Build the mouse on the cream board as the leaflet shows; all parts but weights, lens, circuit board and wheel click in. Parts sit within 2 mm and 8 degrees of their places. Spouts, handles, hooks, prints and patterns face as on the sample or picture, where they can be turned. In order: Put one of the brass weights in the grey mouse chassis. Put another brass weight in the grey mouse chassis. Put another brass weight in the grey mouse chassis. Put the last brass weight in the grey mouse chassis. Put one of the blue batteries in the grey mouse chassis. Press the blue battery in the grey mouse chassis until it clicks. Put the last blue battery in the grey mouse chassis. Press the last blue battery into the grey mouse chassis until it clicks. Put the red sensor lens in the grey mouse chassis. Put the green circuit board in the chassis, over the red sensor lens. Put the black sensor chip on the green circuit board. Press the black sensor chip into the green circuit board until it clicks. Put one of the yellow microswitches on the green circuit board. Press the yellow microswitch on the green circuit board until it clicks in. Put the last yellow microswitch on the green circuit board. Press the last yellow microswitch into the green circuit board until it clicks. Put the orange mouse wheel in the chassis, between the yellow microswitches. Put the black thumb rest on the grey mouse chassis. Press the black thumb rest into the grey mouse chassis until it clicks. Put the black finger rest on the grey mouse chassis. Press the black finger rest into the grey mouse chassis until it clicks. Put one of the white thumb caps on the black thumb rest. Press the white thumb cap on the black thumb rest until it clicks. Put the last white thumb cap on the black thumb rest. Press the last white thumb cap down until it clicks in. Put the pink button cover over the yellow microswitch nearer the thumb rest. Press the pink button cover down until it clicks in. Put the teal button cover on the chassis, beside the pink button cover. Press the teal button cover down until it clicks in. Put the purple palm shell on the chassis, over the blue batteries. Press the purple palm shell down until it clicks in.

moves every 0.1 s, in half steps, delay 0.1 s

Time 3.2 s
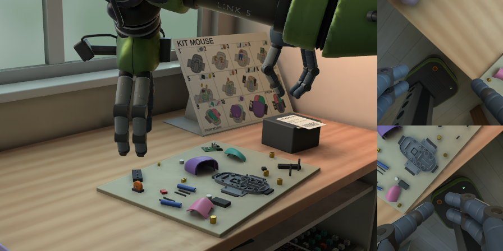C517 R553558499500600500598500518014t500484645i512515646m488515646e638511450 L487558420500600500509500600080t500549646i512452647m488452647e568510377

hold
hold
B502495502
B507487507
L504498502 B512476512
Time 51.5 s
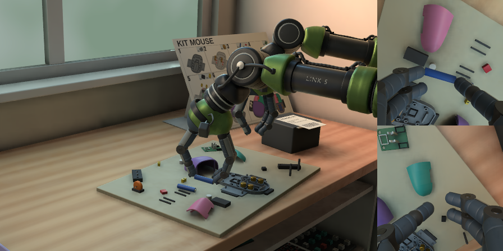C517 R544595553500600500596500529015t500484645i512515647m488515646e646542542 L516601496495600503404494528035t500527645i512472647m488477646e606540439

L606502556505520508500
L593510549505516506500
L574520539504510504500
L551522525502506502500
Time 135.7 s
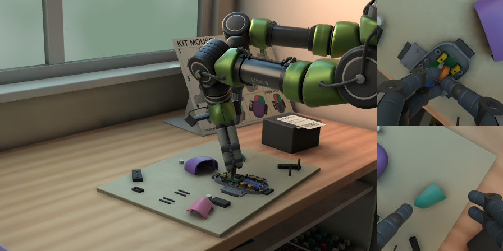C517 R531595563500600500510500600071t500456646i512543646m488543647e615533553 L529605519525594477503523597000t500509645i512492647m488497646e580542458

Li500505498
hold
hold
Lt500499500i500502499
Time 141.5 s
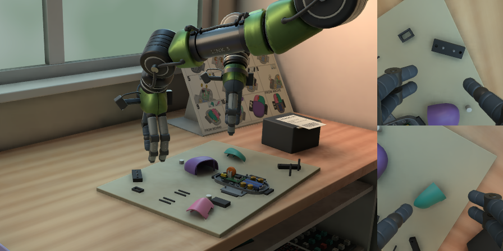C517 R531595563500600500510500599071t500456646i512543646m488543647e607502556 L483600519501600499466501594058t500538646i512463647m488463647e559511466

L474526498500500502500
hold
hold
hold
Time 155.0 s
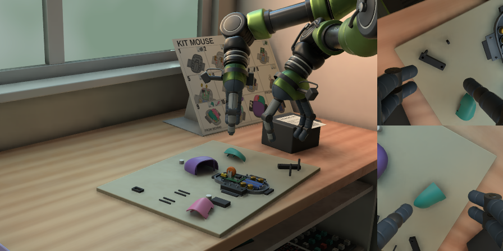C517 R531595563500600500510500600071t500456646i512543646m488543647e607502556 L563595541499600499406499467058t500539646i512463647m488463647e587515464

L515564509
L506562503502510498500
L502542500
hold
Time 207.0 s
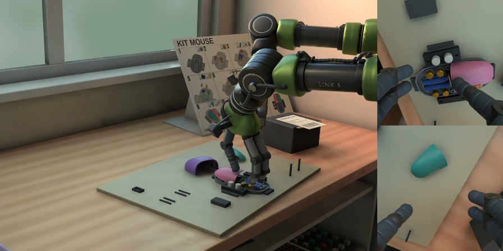C517 R548595560500600500510500600071t500456646i512543646m488543647e630530549 L533604506511599510441499580049t500523645i512458647m488456647e607530438

L505534491
L507538489
L507538489
L507534487
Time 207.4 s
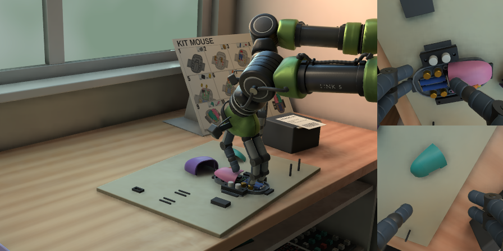C517 R548595560500600500510500600071t500456646i512543646m488543647e630529549 L533604506509599511441496580047t500521643i512458647m488456647e607530438

L505520489
L505506489
L503492492
L503480494
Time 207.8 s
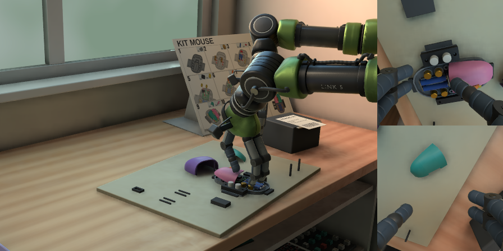C517 R548595560500600500510500600071t500456646i512543646m488543647e630530549 L533604506509599511441497580048t500522644i512458647m488456647e608530438

L502482496
L502486498
hold
hold
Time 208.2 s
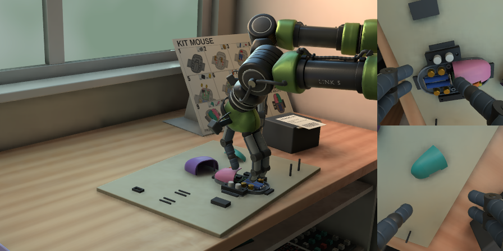C517 R547595560500600500510500600071t500456646i512543646m488543647e630530549 L533602505511599509441500580052t500526646i512458647m488456647e608530438

hold
L495500509t500506499i500504500m500504500
L490500517i500511500m500512500
L489500515
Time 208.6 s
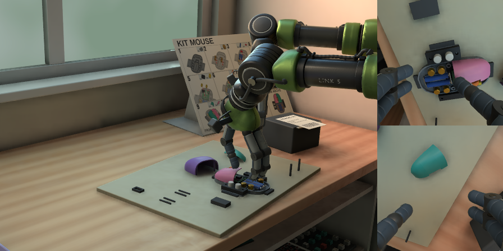C517 R547595560500600500510500600071t500456646i512543646m488543647e630530549 L533601505511599508441500580052t500527646i512458647m488456647e607530438

L495500509t500500499i500500499m500500499
Lt500491498i500503499m500502499
Lt500499500m500502500
Lt500494499i500509499m500509499
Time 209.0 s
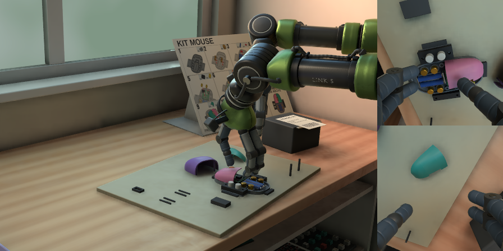C517 R547595560500600500510500600071t500456646i512543646m488543647e630530549 L532601508511599508441500580048t500529645i512465646m488463646e605531439

Lt500506501i500503500m500504500
L502506498i500501501
L500514498
L500518498
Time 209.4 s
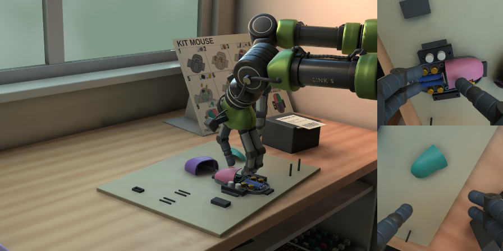C517 R547595560500600500510500600071t500456646i512543646m488543647e630530549 L532602508511599508441500580043t500530645i512470646m488469646e605531439

L502518498
L502518498
L506522497
L506526495
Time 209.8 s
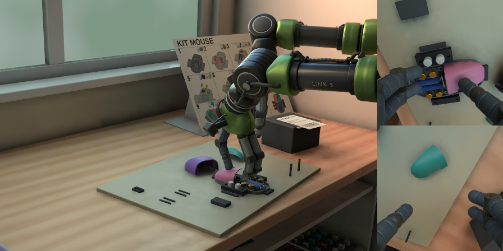C517 R547595560500600500510500600071t500456646i512543646m488543647e630530549 L531604508511599509441499580046t500532645i512469647m488469646e605531440

L508532495t500501501
Lt500502502
L507526491
L507514491t500503503
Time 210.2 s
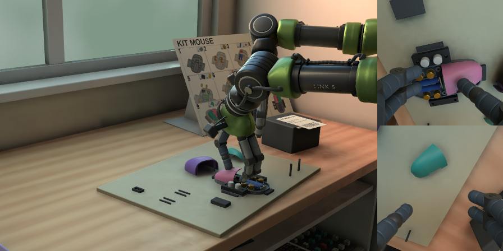C517 R548595560500600500510500600071t500456646i512543646m488543647e630529549 L531605508509599511441496580044t500530644i512469647m488469646e605531440

L505500493
L506486495
L504478498t500502502
L504478500
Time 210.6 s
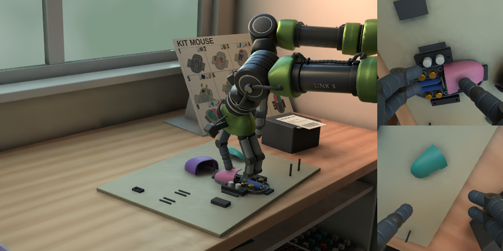C517 R547595560500600500510500600071t500456646i512543646m488543647e630530549 L531604508510599510441498580047t500533646i512469647m488469646e605531439

L502484500t500499499
hold
hold
hold
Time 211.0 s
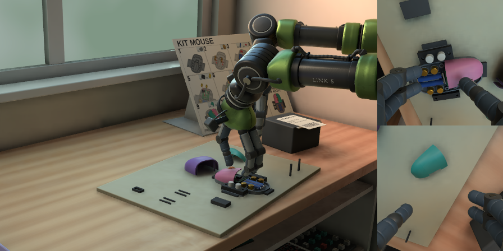C517 R547595560500600500510500600071t500456646i512543646m488543647e630530549 L531601507511599508441500580046t500533646i512469647m488469646e605531439

R484484496498490504500 L479478490500504500500t500504500i500496500m500496501
R469470491499478508500 L456460478500514502500t500512500i500488500m500488501
R459470488500454518500 L431458466501544508500t500513500i500486500m500486500
R459490488500436526500 L420476461501574512500
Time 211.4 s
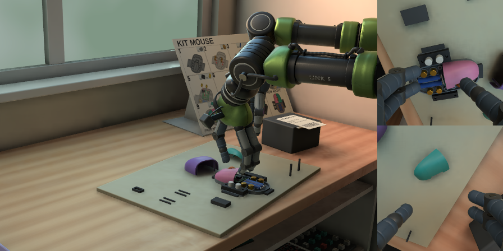C517 R545593559498600500505501600071t500456646i512543646m488543647e628529549 L528598506511599508443500582053t500536646i512466647m488466647e604531441

R461520490500438526500 L412490460502598516500
R467548491500456518500 L412496460502608516500m500498500
R475562492 L414496462499610514500
R483562494500492504500 L420496463497604512500
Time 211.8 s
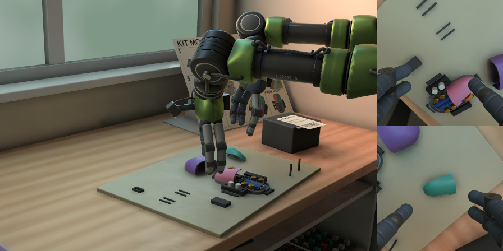C517 R537595557485599497471499596071t500456646i512543646m488543647e622527550 L514595499506600504490497599073t500545646i512455647m488455647e593533450

R492540497 L435496470497586510500
L454498476497562506500
R502502500 L475498486496536504500
L491498495498516502500
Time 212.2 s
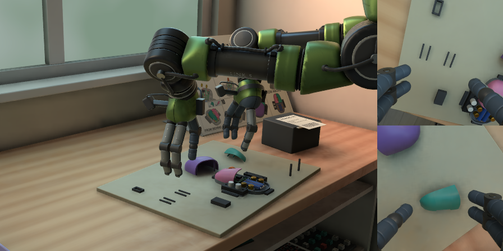C517 R535603557483599496468498595071t500456646i512543646m488543647e619526551 L501595493501600501544499590074t500546646i512455647m488455647e576532455

R504500500
hold
hold
R502512500
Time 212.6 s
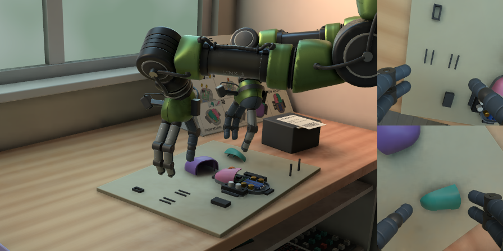C517 R535603557483598496468498595071t500456646i512543646m488543647e619526551 L500595492500600500550500587074t500546646i512455647m488455647e574532455

R502524498
R504534498
R504534498
R502528500
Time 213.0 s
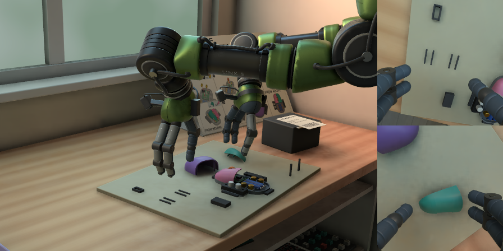C517 R535607556483599496468498595071t500456646i512543646m488543647e618525551 L499595493500600500550500587074t500546646i512455647m488455647e574532455

R502520500
R500510500500500500500
hold
hold
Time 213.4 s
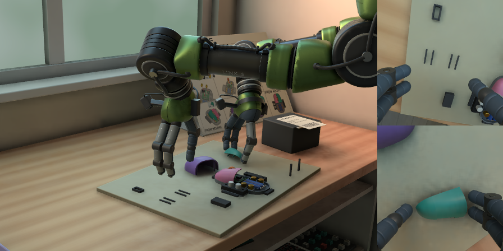C517 R535611556483599496468498595071t500456646i512543646m488543647e616524552 L499595493500600500550500587074t500546646i512455647m488455647e574532455

hold
R504498500t500505500i500496500
hold
Rt500505500
Rt500505500i500497500
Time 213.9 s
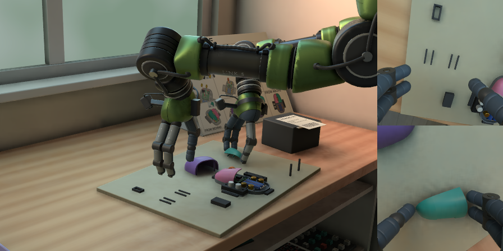C517 R535611556483599496468498595065t500460646i512540646m488543647e616524552 L499595493500600500550500587074t500546646i512455647m488455647e574532455

Rt500504500i500497500
Rt500504500i500497500
Rt500505500
Ri500496500
Rt500505500
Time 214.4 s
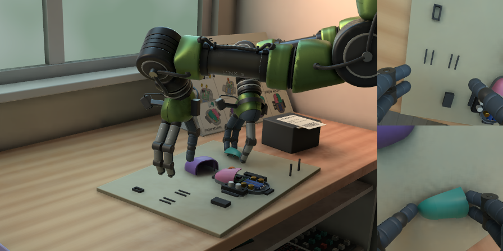C517 R535611556483599496468498595062t500463646i512540646m488543647e616524552 L499595493500600500550500587074t500546646i512455647m488455647e574532455

Rt500504499
hold
Rt500503499i500496500
hold
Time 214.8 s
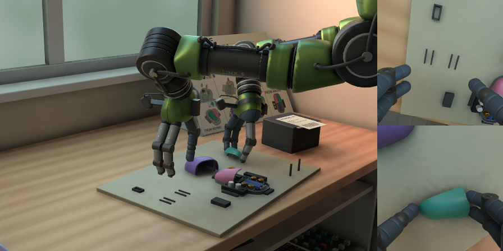C517 R535611556483599496468498595060t500464646i512540647m488544647e616524552 L499595493500600500550500587074t500546646i512455647m488455647e574532455

R502498500
R502490500
R502478500
R502454500498500500500
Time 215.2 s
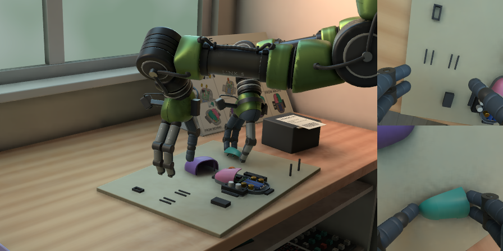C517 R535611556483599496468498595060t500464645i512540647m488544647e616524552 L499595493500600500550500587074t500546646i512455647m488455647e574532455

R502432498498496500500
R501428492500474504500
R503440486501450508500
R500464480503430514500
